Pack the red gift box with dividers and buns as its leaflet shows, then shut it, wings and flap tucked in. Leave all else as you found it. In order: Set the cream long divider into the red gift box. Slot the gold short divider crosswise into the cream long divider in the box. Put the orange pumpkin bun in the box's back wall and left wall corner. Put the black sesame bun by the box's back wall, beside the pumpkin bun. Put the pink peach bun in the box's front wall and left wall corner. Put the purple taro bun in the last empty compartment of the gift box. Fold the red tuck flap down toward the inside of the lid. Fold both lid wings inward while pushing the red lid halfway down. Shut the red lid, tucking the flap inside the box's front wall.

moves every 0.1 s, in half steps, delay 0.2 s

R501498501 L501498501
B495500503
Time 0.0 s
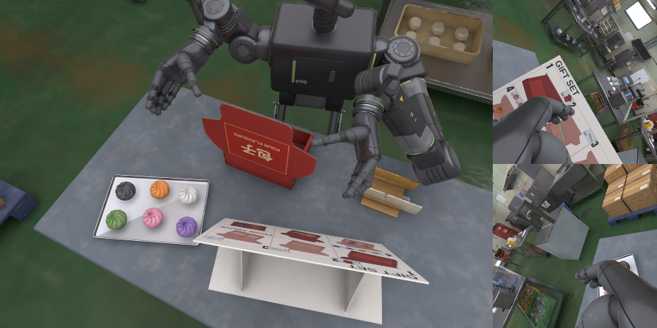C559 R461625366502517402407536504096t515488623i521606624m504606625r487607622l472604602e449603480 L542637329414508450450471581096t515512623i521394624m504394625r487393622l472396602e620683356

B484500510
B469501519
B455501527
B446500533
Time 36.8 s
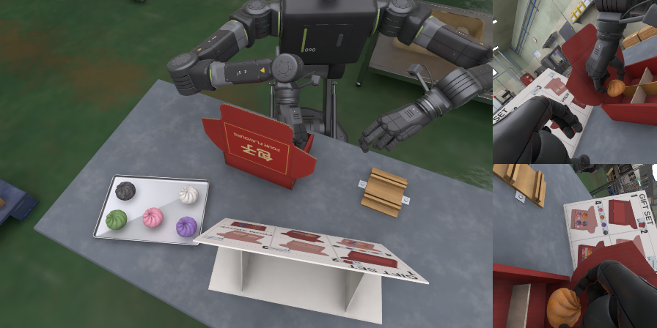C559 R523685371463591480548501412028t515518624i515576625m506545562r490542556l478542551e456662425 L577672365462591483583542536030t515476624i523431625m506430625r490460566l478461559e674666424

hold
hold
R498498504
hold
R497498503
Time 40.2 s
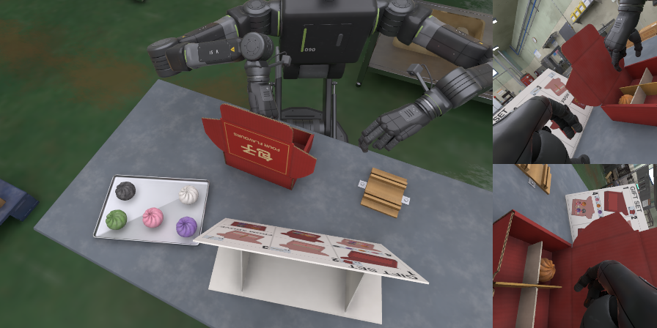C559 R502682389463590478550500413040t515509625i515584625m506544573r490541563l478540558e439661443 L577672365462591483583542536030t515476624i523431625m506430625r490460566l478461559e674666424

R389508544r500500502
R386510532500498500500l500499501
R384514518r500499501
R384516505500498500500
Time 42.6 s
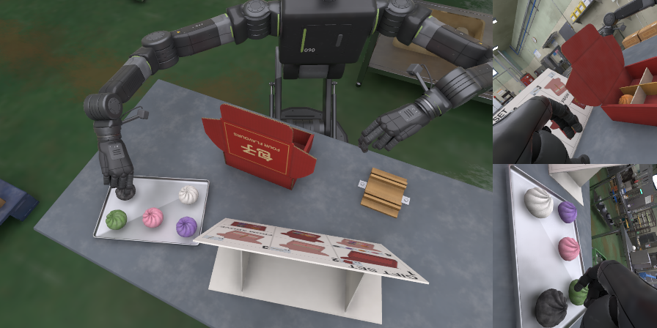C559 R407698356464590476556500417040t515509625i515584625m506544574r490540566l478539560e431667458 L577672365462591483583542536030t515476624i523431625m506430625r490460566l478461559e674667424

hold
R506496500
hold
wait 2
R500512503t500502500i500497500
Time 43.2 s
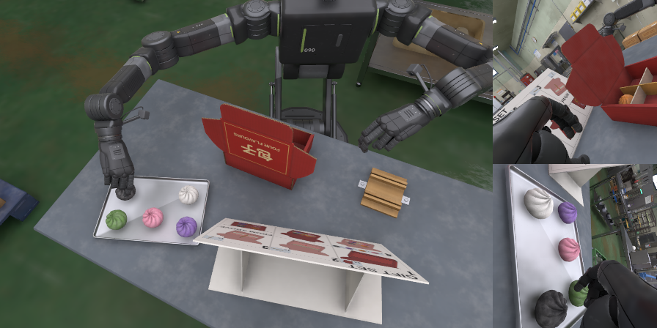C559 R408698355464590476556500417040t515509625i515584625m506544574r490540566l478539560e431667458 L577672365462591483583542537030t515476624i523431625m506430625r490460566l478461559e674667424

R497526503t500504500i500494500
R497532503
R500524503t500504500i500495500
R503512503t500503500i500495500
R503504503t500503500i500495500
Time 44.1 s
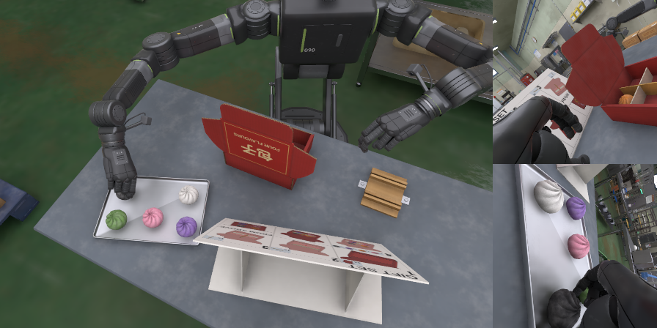C559 R407704356464590476556500417029t514516625i515576625m506544574r490540566l478539560e431669459 L577672365462591483583542536030t515476624i523431625m506430625r490460566l478461559e674667424

Rt501510498i501487498m500500497r500500497
Rm500500497r500500497l501501497
Rt501512499i502487498m500500497r500500497
Rt501512499m500500497r500500497l500500498
Rm500500497r500500497l500500498
R501486501t501512498m500500497r500500497l500500498
R503466503
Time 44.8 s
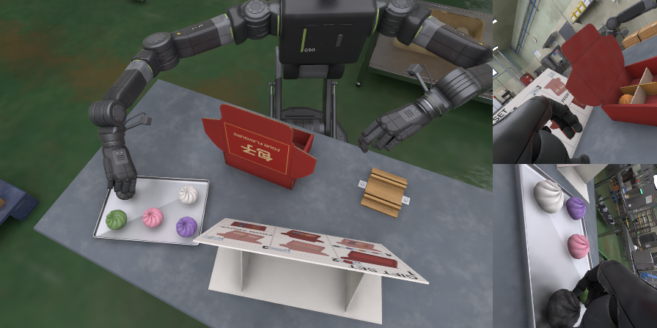C559 R407704356464590476556500417027t515516624i515573625m506544569r490540562l479540556e431669459 L577672365462591483583542537030t515476624i523431625m506430625r490460566l478461559e674667424

R515454516m500500497r500501497l500501498
R536458540
R556466565m500500497l500501498
R572472580
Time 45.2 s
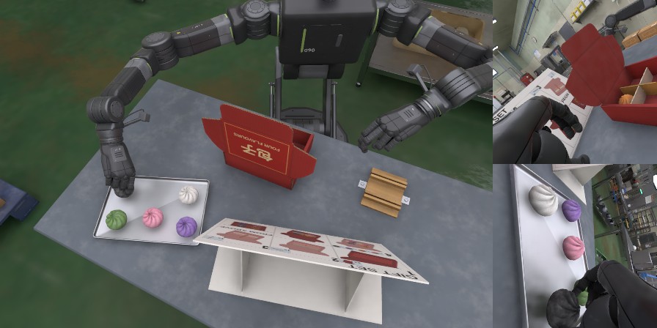C559 R408700356464590476556500417027t515517624i515573625m506544566r490540559l478540554e430668460 L576672365462591483583542536030t515476624i523431625m506430625r490460566l478461559e674667424

R580474586m500501498r500501499l500501499
R582474585
R585470582
R588468580r499501499
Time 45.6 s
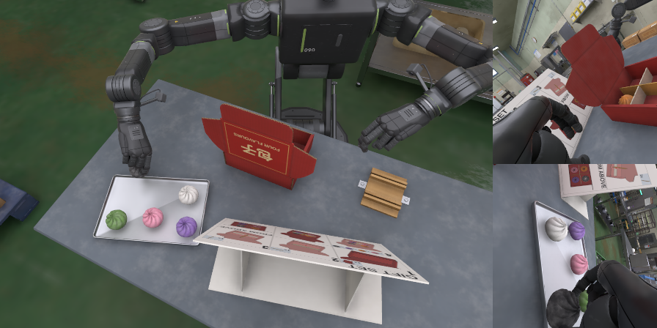C559 R421694370463590476556500417027t515517624i515573625m506544563r490541557l478542552e426666476 L577672365462591483583542536030t515476624i523431625m506430625r490460566l478461559e674667424

R589466576
R591462571
R597460566
R600458558
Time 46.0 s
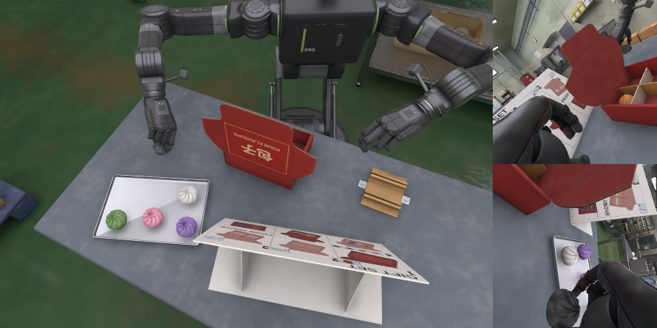C559 R437689386463590475556500417027t515517624i515573625m506545562r490542556l478542551e425664490 L577672365462591483583542536030t515476624i523431625m506430625r490460566l478461559e674667424

R605460545
R610462530
R615468512
R618478494e507494394
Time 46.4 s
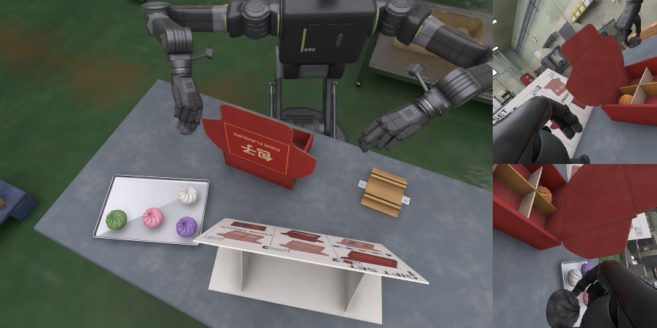C559 R456681397463590476556500417027t515517624i515573625m506545562r489543556l478542551e425663492 L577672365462591483583542536030t515476624i523431625m506430625r490460566l478461559e674667424

R616492474
R609506456
R598522447
R585530442499500499500
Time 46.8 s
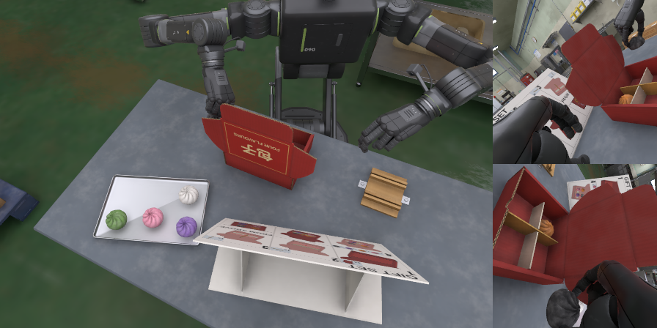C559 R479677396463590476556501417027t515517624i515573625m506545562r489543556l478542551e427662473 L577672365462591483583542536030t515476624i523431625m506430625r490460566l478461559e674666424

R567532448
R547526460
R528516477t502512499
R513506491
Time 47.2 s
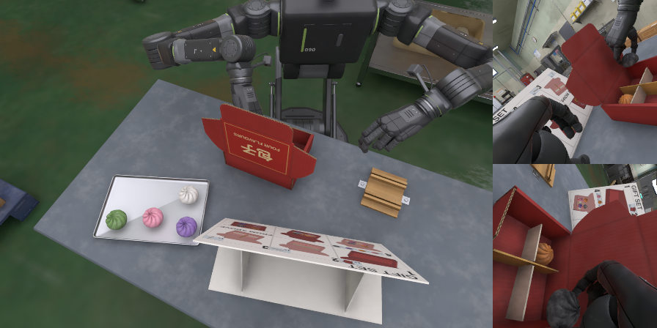C559 R496683385464590476556501417027t515517624i515573625m506545562r489543556l478542551e434664452 L577672365462591483583542537030t515476624i523431625m506430625r490460566l478461559e674666424

hold
hold
hold
hold
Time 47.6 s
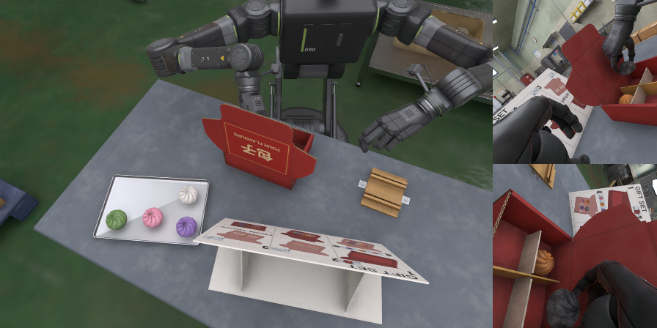C559 R500685382464590476556500417028t516516625i515573625m506545562r489543556l478542551e437665447 L577672365462591483583542536030t515476624i523431625m506430625r490460566l478461559e674666424

R500498503
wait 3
R496520501e497500508
R490542501
R489558499
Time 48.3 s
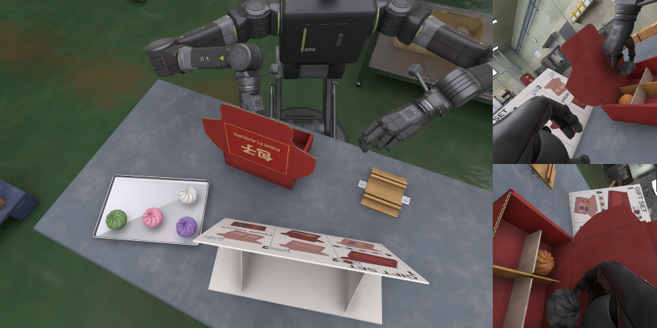C559 R499686382464590476556500417028t516516625i515573625m506545562r489543556l478542551e436665448 L577672365462591483583542537030t515476624i523431625m506430625r490460566l478461559e674666424

R489562499
R492556500
R493544501
R496534501
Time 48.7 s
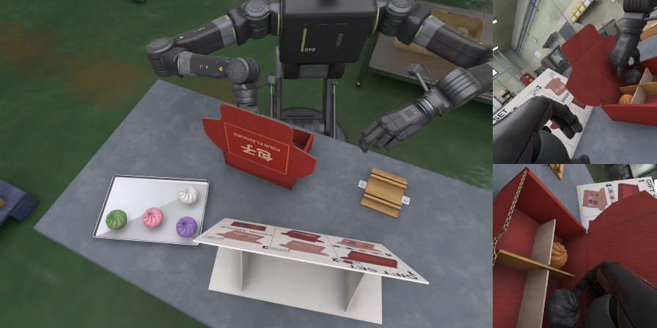C559 R497697381464590476556500417028t516516625i515573625m506545562r489543556l478542551e434668451 L577672365462591483583542536030t515476624i523431625m506430625r490460566l478461559e674666424

R496526501
hold
R499502501
hold
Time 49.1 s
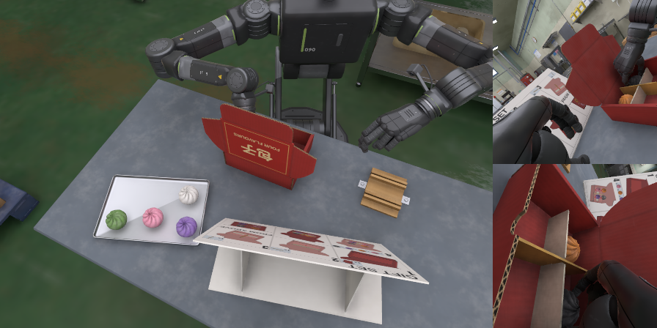C559 R496704381464590476556500417028t516516625i515573625m506545562r489543556l478542551e433671454 L577672365462591483583542536030t515476624i523431625m506430625r490460566l478461559e674666424

hold
R501498501t500506499i500494499
R501492501t500499500i500499500
R505472503i500501500
R508444503t500499500i500502500
R515414505t500498500i500504500m500500501r500500501l500500501
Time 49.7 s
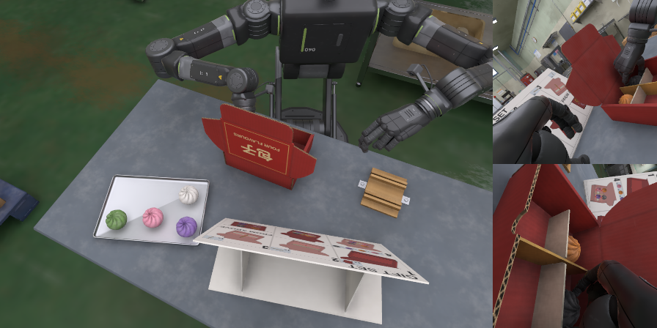C559 R496704381464590476556500417029t516515625i515574625m506545562r489543556l478542551e433671454 L577672365462591483583542537030t515476624i523431625m506430625r490460566l478461559e674666424

R512400511500502500500t500493500i500509500m500499505r500500503l500498503
R483420534500510497500t500494500i500509500m500499506r500499504l501497505
R444452561502520493500i500506500m500500506r500498507l501499504
R414478575503526492500m500500506r500500504l501500502
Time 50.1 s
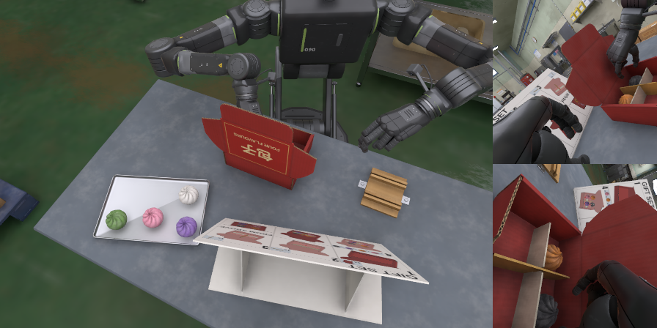C559 R498690382464590476556500417034t516513625i515578626m506544564r490542557l478542552e435667450 L577672365462591483583542536030t515476624i523431625m506430625r490460566l478461559e674666424

R401490575503528492500m500500505r500501503l500500502
R393496564503528492500m500500504r500500502
R388496549503526492500t499501500m500500502r500500502l500500502
R386494522503524492500
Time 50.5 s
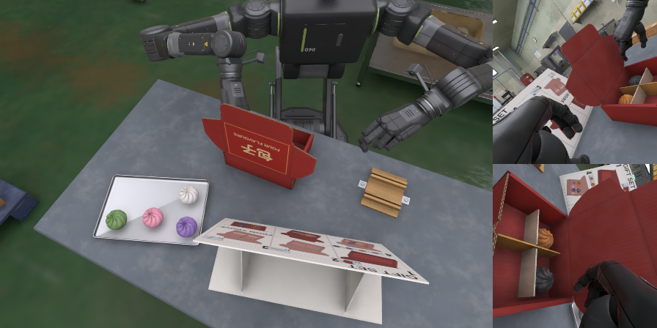C559 R484684395465592482542498409040t516509625i515584625m506544572r490542563l478540557e428664467 L577672365462591483583542536030t515476624i523431625m506430625r490460566l478461559e674666424

R383492498502524493500r500499501l501500501
R389492463502524493500
R403492434502524493500r500499501
R424494410502524493500l500499501
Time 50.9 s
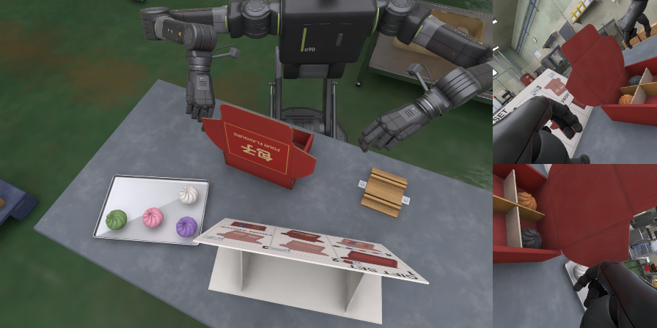C559 R461683401468594489526498403040t515509625i515584625m506544574r490541565l478540559e425663488 L577672365462591483583542536030t515476624i523431625m506430625r490460566l478461559e674666424

R439496393500522494500e509506411
R454500386500522494500e517502399
R464502382499520496500
R472508380499520496500
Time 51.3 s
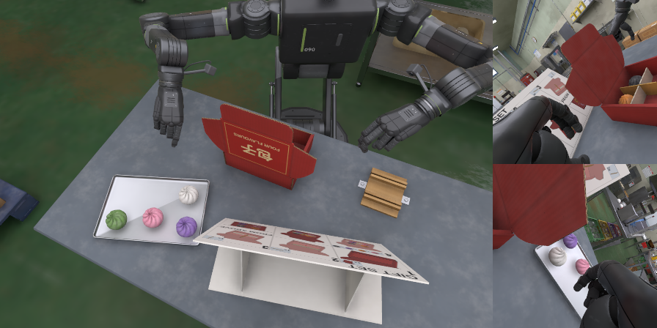C559 R444683385473596496510499401039t515509625i515584625m506544574r490540566l478539560e426664478 L577672365462591483583542537030t515476624i523431625m506430625r490460566l478461559e674666424

R477514378499520496500
R480522379499518496500
R481530383500518497500
R482540393500516497500
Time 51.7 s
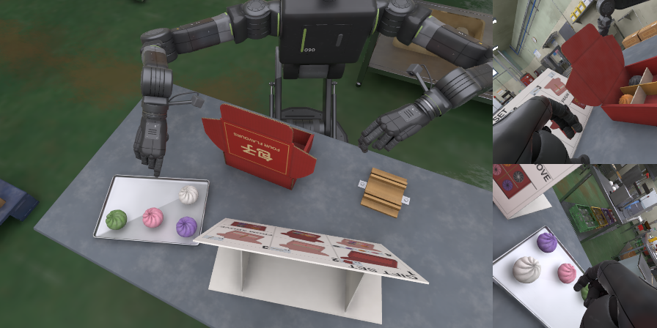C559 R437685362477597500496499400039t515509625i515584625m506544574r490540566l478539560e431665457 L577672365462591483583542536030t515476624i523431625m506430625r490460566l478461559e674666424

R484544404500514497500e564498413
R485542430499512499500
R490532453497508500500
R496518477
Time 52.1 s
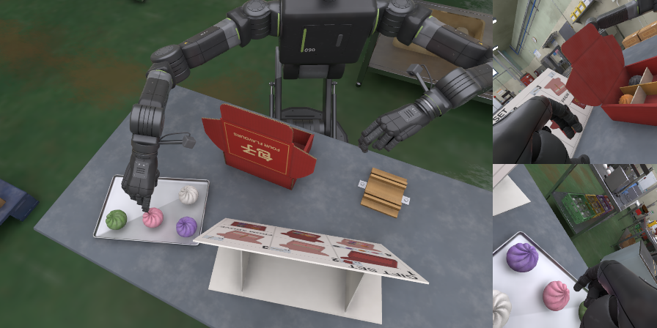C559 R432693340481598504485501401039t515509625i515584625m506544574r490540566l478539560e443665438 L577672365462591483583542537030t515476624i523431625m506430625r490460566l478461559e674666424

R502504490
hold
hold
hold
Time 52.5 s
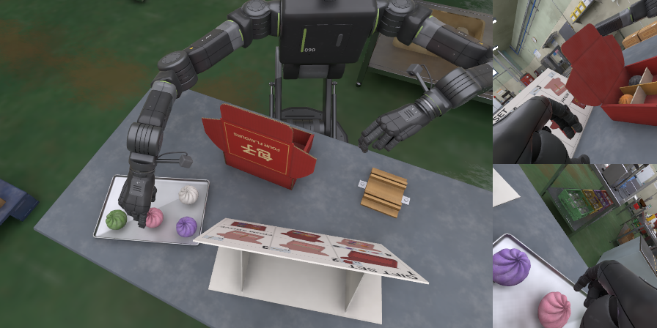C559 R430698334482598504481501402039t515509625i515584625m506544574r490540566l478539560e448666433 L577672365462591483583542536030t515476624i523431625m506430625r490460566l478461559e674666424

hold
hold
R504496502
hold
hold
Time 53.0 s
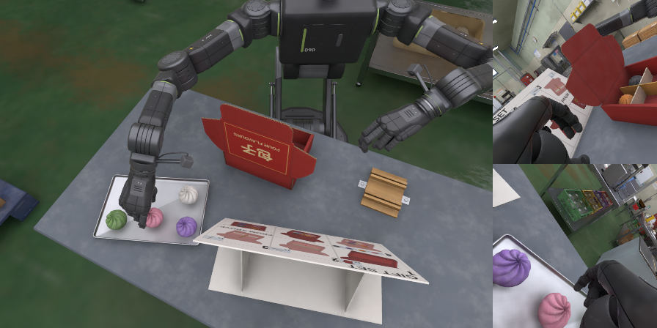C559 R431698334481598504481500402039t515509625i515584625m506544574r490540566l478539560e448666432 L577672365462591483583542537030t515476624i523431625m506430625r490460566l478461559e674666424

hold
R500512503t500501500i500498500
R498528504t500503500i500495500
R498534504
R500526503t500503500i500495500
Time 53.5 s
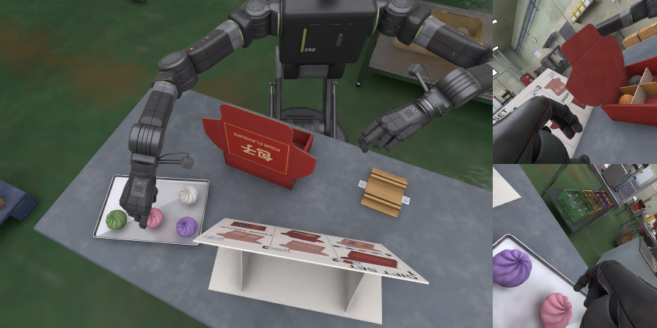C559 R431699334481598504481500402039t515510625i515583626m506544574r490540566l478539560e448666432 L577672365462591483583542536030t515476624i523431625m506430625r490460566l478461559e674666424

R500514503t500503500i500495500
Rt500503500i500495500
R501498501t500504500i500495500
Rt500504500i500499500
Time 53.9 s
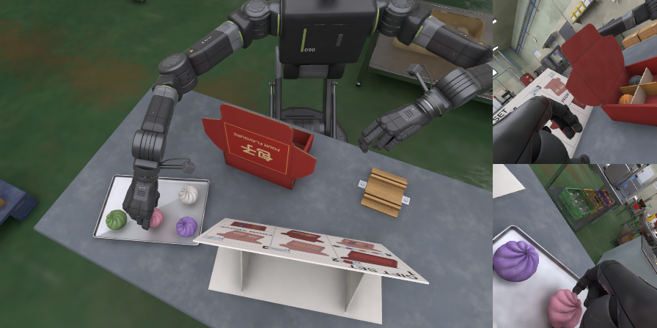C559 R430704334481598504481500402032t515513625i515577626m506544574r490540566l478539560e447669433 L577672365462591483583542537030t515476624i523431625m506430625r490460566l478461559e674666424

Rt500502499i500497499
Rt501507499i501493499m500500498r500500498l501501498
Rt501511499i501488498m500500497r500500497
Rt501511499m500500497l501501497
Rt501512498i501488498m500500497r500500497
Rt501512498m500500497r500500497l501500498
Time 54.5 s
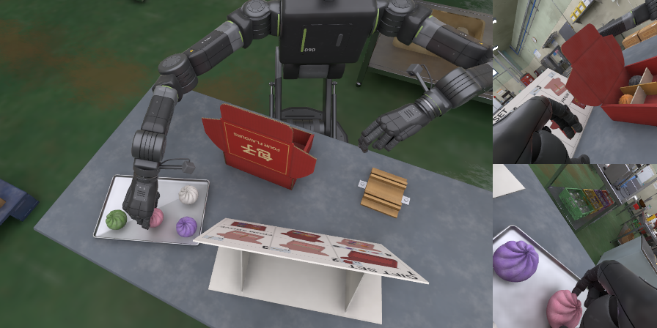C559 R430704334481598504481500402029t515515624i515574625m506544572r490540564l479540558e447669433 L577672365462591483583542536030t515476624i523431625m506430625r490460566l478461559e674666424

Ri501488498m500500497r500500497l500500498
R501484504m500500497r500500497l500500498
R501464504
R505446520500496500500m500500497r500501497l500501498
R509440549500492500500
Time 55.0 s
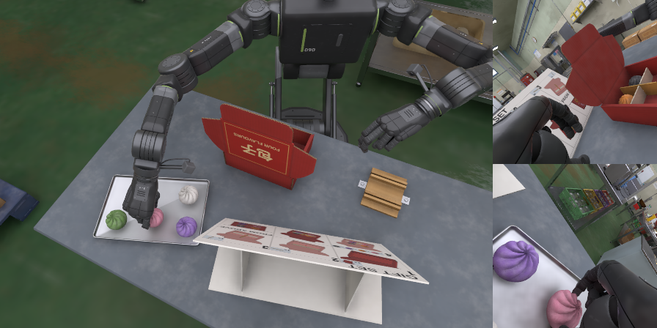C559 R430704334481598504481500402028t515516624i515574625m506544568r490540560l479540555e447669433 L577672365462591483583542537030t515476624i523431625m506430625r490460566l478461559e674666424

R511444581500488500500m500500497l500501498
R517450603500484500500e437492586
R522460614500482500500m500501498r500501499l500501498e438492599
R526464619501482499500
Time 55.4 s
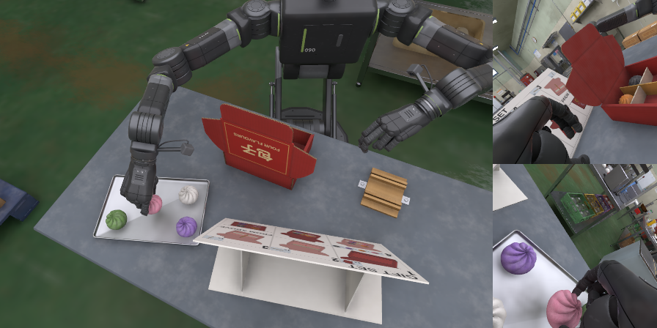C559 R432694342481598503486500401028t515516624i515574625m506544564r490541557l478541552e441667440 L577672365462591483583542536030t515476624i523431625m506430625r490460566l478461559e674666424

R532468619501482499500
R536468618501482499500t500512499r500501499
R540470617501482499500
R546472614501482499500
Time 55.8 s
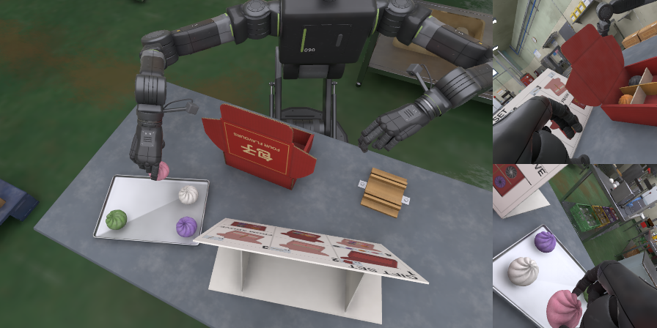C559 R436687364480598500498499400029t515516624i515574625m506545563r490542556l478542551e430665461 L577672365462591483583542536030t515476624i523431625m506430625r490460566l478461559e674667424

R555474609501482499500
R568476603501482499500
R584478591501482499500
R598482573503484497500
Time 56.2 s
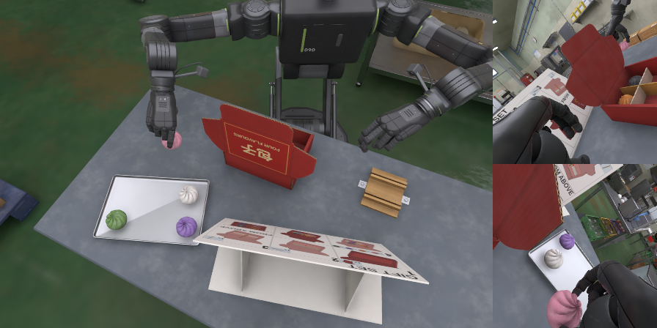C559 R445682386480598497510499401029t514515625i515574625m506545562r490542556l478542551e426664479 L577672365462591483583542536030t515476624i523431625m506430625r490460566l478461559e674667424

R609488550503484497500
R619494525501484499500
R626500503501482499500e510496418
R625502487501482499500e518492400
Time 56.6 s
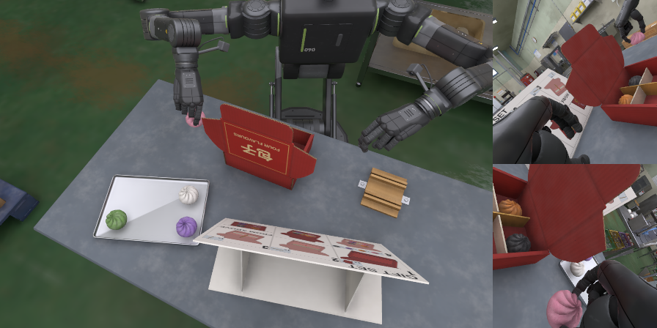C559 R463678401481598496521500402029t514515625i515574625m506545562r490542556l478542550e425663485 L577672365462591483583542536030t515476624i523431625m506430625r490460566l478461559e674667424

R623506478500484500500
R622510474500484500500
R619512471500484500500
R619514471500484500500
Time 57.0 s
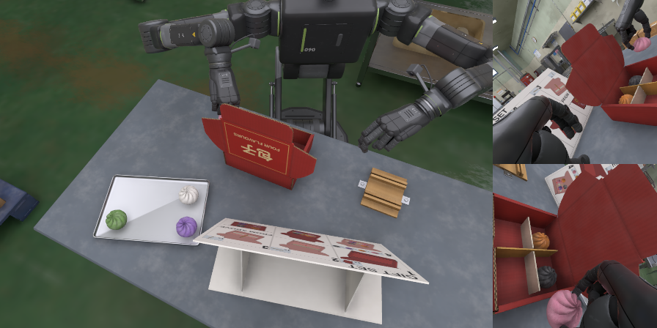C559 R487679399482598494533500405029t514515625i515574625m506545562r490542556l478542551e428662466 L577672365462591483583542537030t515476624i523431625m506430625r490460566l478461559e674667424

R616514476499486499500
R610516482499486499500
R596514487499488499500e558498427
R573510491500490500500
